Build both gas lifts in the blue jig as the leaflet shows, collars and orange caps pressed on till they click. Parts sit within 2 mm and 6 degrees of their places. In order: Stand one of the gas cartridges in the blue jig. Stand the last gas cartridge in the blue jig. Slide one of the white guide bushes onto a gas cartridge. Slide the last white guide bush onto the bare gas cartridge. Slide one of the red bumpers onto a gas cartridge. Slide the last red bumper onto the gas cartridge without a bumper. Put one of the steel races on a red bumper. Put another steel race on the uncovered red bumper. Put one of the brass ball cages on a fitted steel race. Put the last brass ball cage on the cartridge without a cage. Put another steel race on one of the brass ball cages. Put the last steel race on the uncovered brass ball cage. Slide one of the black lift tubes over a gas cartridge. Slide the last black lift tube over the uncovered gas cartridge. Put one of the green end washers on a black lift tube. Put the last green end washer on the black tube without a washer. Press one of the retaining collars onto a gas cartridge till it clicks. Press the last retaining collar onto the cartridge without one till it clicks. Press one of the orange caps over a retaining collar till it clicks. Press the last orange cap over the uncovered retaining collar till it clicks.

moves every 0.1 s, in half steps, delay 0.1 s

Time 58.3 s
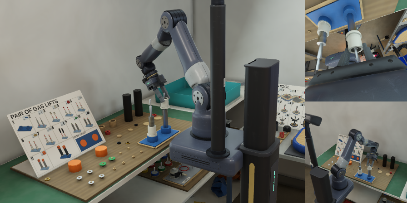C518 R509645682542585468560500580040e520541647

R502514499
hold
hold
hold
R502526499
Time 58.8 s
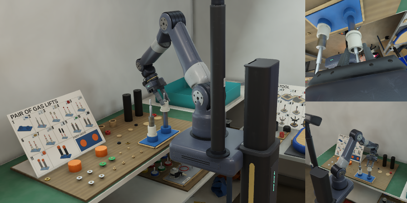C518 R509648682542585468560500580040e519542647

R502552499
R502568499
R502570499
R502566499
R502558499
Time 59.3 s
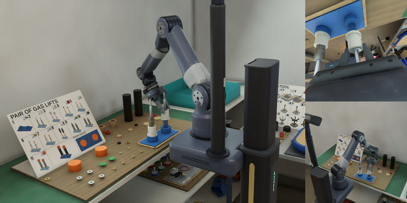C518 R509663681542584467561500580040e514550655

R502544499
R502526499500500500515
R502512499
hold
hold
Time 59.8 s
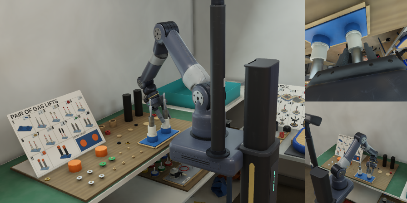C518 R509671681543584467560500580055e512554658

hold
hold
R489474509
R475454520503500503500
R457458530508496512500
R441476533514494519489
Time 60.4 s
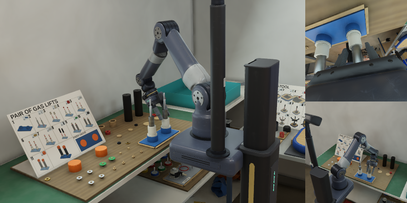C518 R505665684541586469560500580055e513551655

R413494531518492524500
R388508527517490525500
R372516521515488524500
R369520514513488521500
R368522510512490519500
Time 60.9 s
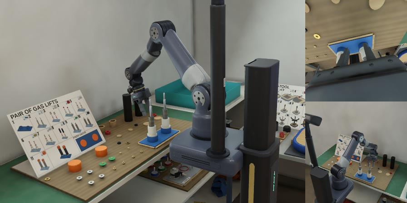C518 R478666692524596485553500585044e504555652

R369524508510490518500
R369526506510488518500
R372528506509488519500
R385526508509490519500
R400526508509490516500
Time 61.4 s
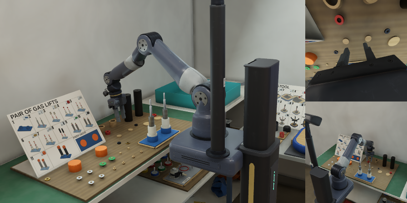C518 R442673694509599495544500590044e490569651

R430524505506490513500
R460520506505492512500
R483510505
hold
hold
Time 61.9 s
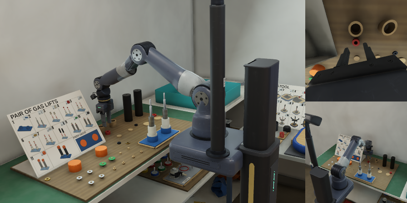C518 R428678695501600500538500593044e485575650

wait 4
R503500500
hold
R503498500
hold
R503502500
R504520499
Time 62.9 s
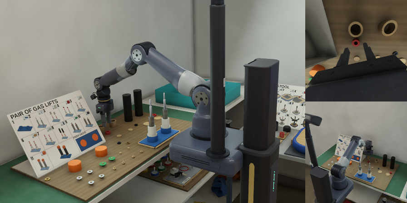C518 R429678695500600500538500593044e486575651

R503538497
R502544499
R502540499
R502528499
R502520499501500502460
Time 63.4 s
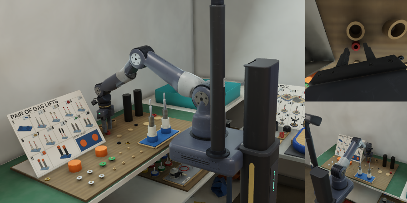C518 R429688695501600500538500593044e483581652

R500510500501500502460
R503502500500500500462
hold
hold
hold
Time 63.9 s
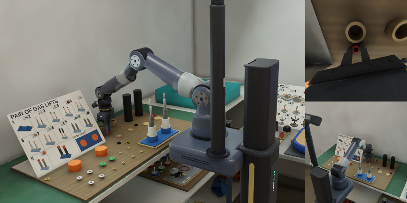C518 R429690695500600500538500593025e483581652

R500494500
R502470499
R502442499
R504410499
R509390495500502500500
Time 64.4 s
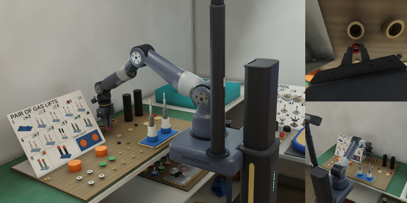C518 R429679695500600500538500593025e486574650

R515374492
R519372488499504498500
R528374483499504498500
R538380477500506500500
R553388469500506500500
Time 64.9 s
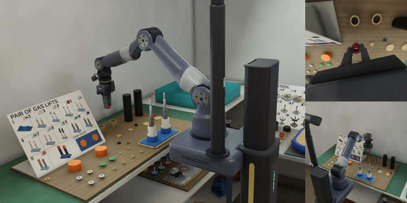C518 R435645691500600501541499591025e497554643

R568396462499508498500
R583420452497510500500
R596442442498510501500
R606466436500510500500
R612486434499512498500
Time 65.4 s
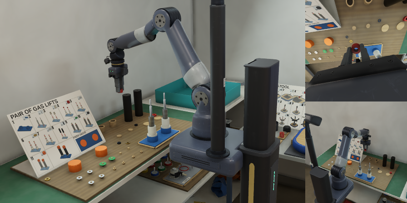C518 R457626678499600500549500587025e518533628

R612498434499512498500
R611502435499512498500
R600506441499510498500
R586508449500510500500
R559510464500508500500
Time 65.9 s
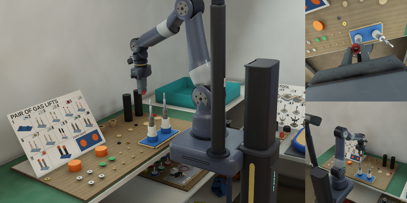C518 R485627662499600500558500582025e538524613

R537512478499506498500
R518510490499504498500
hold
hold
hold
hold
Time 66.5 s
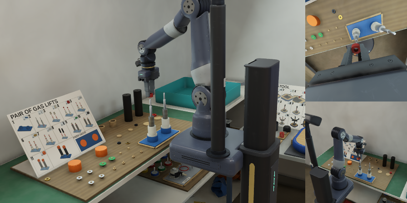C518 R490629659500600500560500580025e541523610

hold
R498500501
hold
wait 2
R501520502
R501542504
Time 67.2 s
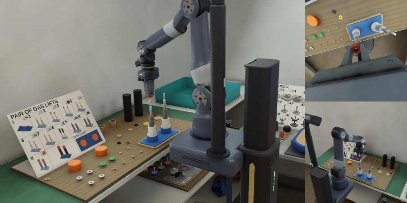C518 R489629659500600500560500580025e540524611

R501548504
R501542502
R502532499
R502520499
R500512500
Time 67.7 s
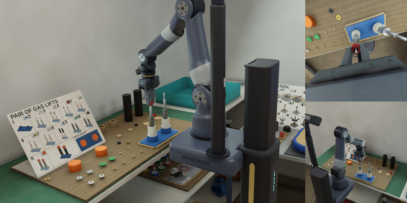C518 R489640659500600500560500580025e535525616

R500512500
hold
hold
hold
R502522499
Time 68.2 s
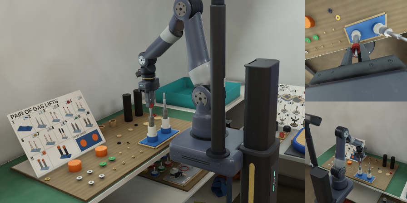C518 R489642659500600500560500580025e534525617

R502542499
R502550499
R502544499
R502532499
R502520499500500500517
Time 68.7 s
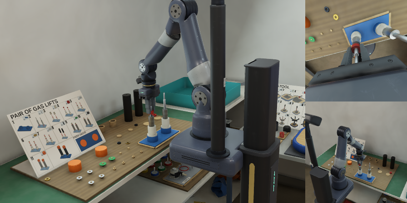C518 R489653659500600500560500580025e528528623

R502510499
hold
hold
hold
hold
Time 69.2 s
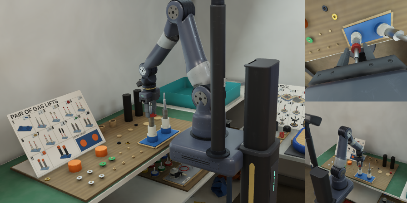C518 R489654659500600500560500580042e527529623

R492480507501504502500
R482464519504508505500
R465462539507516508500
R452470563509524511500
R455480588509528511500
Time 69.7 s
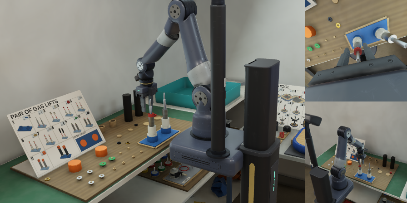C518 R482647667495600505569500572042e528528623

R465488605508528509500
R483498616508524506500
R501508619505518503500
R516518619504514502500
R526526618501512502500
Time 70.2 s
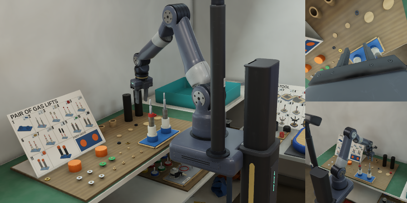C518 R478647694492599511582500558042e523534635

R532534615500512500500
R532540613500510500500
R531548608502510499500
R533554604502512499500
R532562597503512500500
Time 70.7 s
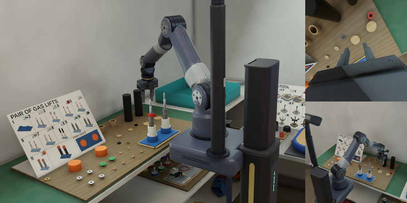C518 R486660728494599511588500548042e521551660

R531566593503512500500
R527562580503510500500
R523556565501508502500
R517542546501506502500
R511526528502504499500
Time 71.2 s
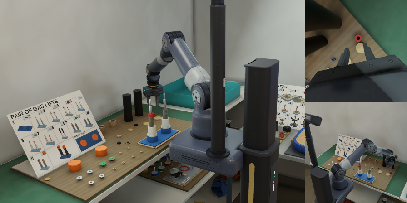C518 R493676748494599512592501540042e522570675

R506512513502502499500
hold
hold
hold
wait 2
R500498494
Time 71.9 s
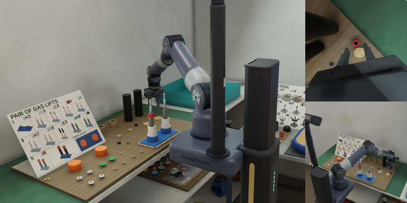C518 R493677750495599513592500539042e522572676

hold
hold
hold
R500518503
R498540504
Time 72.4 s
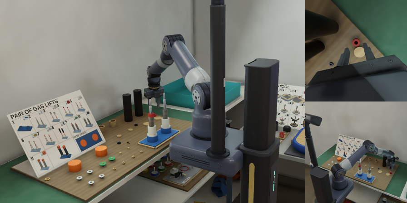C518 R493679750495599513592500539042e521573677

R498548504
R498540504
R500530503
R500520500500500500460
R500508500501500502460
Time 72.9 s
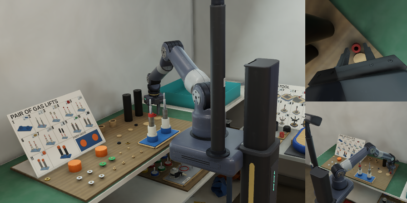C518 R493689751495599512592500539042e520580680

R500502500501500502460
R502498499500500500466
hold
hold
R502494499
R502474499
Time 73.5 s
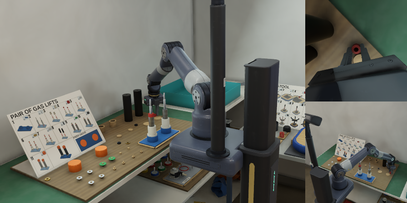C518 R493689751495599513592500539027e520580680

R502450499
R502420496
R502398493
R502380490
R504376483
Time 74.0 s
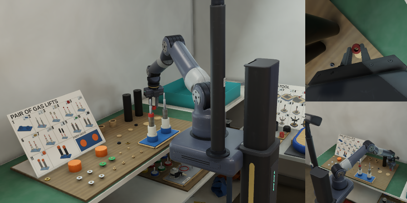C518 R493670750494599513592500539027e522566673

R507372472
R508374461
R512384444
R516392430
R521412409
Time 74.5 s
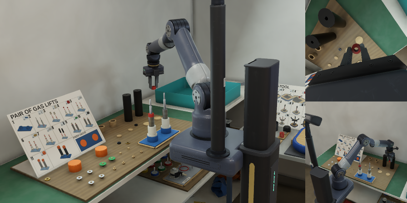C518 R495638740494599513592500539027e528545657

R523434392
R526462381
R528482374
R528496371
R528502371
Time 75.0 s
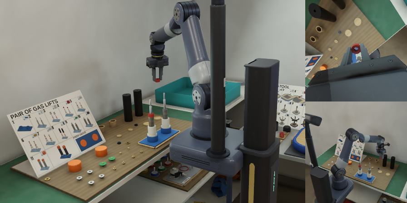C518 R501625714494599513592500539027e535531636

R524506385
R520508405
R514512431
R510512457
R506510479
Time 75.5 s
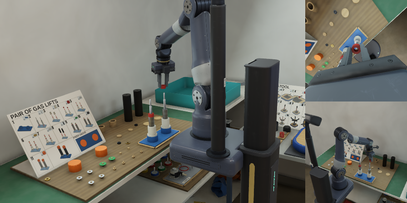C518 R507627684494599513592500539027e544523613

hold
hold
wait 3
R501500502
hold
R501500502
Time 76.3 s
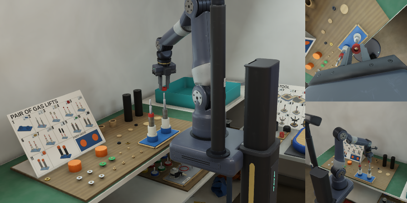C518 R507628683494599513592500539027e544523613

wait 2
R498520501
R497542503
R498550504
R501544502
R502532499
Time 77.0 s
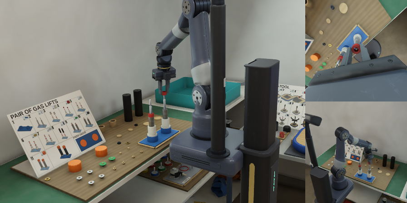C518 R507636684495599513592500539027e541525619

R502520499
R500514500
R500512500
hold
hold
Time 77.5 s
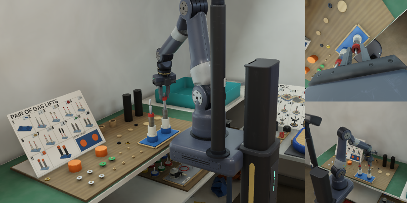C518 R507641684495599513592500539027e540525622

hold
R502522499
R502542499
R502550499
R503544500
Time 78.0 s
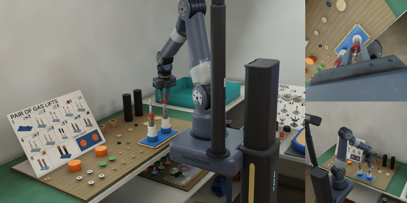C518 R507647683495599513592500539027e537527627

R503532500
R502520499500500500515
hold
R500502500
hold
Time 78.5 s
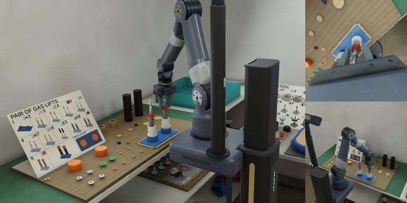C518 R507654683495599513592500539042e535529630

hold
hold
R505474488500502500500
R510444475497504500500
R517418453496508498500
R520408435493512498500
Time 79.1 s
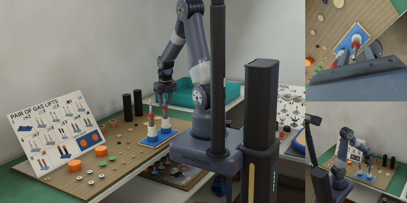C518 R509646680495599512593500537042e541525620

R514400422492510497500
R504398417492504497500
R486402414492496497500
R469410413489490496500
R449422417489480496500
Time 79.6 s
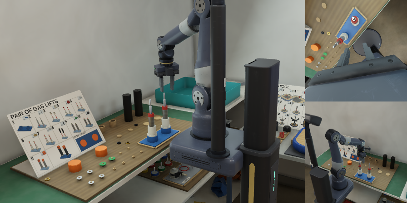C518 R509620658498600506594500534042e557523594

R431436422489470496500
R417454429490464495500
R406468436490460495500
R402480445493456495500
R397492452495454497500
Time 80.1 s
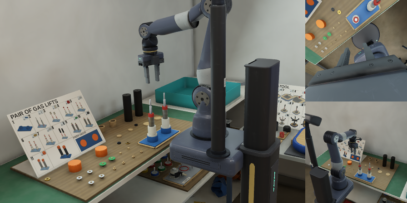C518 R489606639502600498580499561042e555522599

R394502458495452497500
R395510459495452497500
R396520458496454498500
R398530454496456498500
R403540450499458498500
